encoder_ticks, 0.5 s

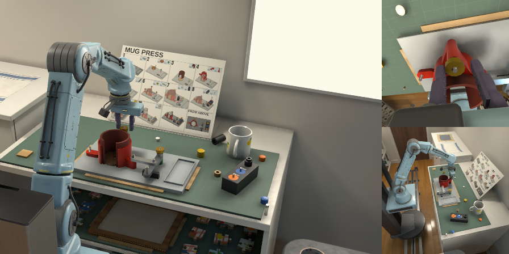R joints -11 26 -12 95 -13 70 -24, 570 24 976, 0 0 -100, 4 -100 0, 35. Torso joints 442. Base. Camera -823 -572 1762, 86 22 -46, 27 -96 5
1924,2348,1916,3129,1900,2839,1775,35,442,0,0,2048

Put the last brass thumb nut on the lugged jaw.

1900,2333,1916,3104,1877,2888,1796,35,442,0,0,2048
